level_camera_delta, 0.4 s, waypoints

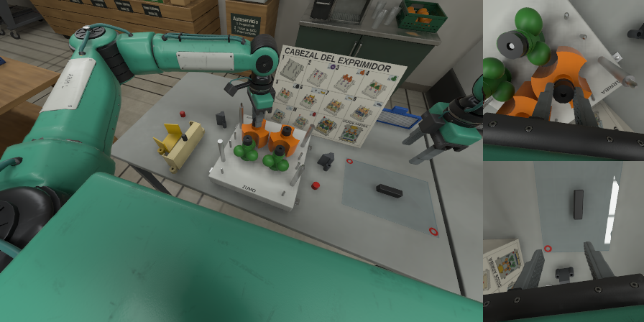R 482 383 280, 0 100 -1, -24 -1 -97, 59. L 52 412 433, 0 100 0, -24 0 97, 29. Base. Camera 1382, 0 84 54, 100 0 0

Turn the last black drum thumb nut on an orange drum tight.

R500500500500500500500 L500499500500497500512 B500500500
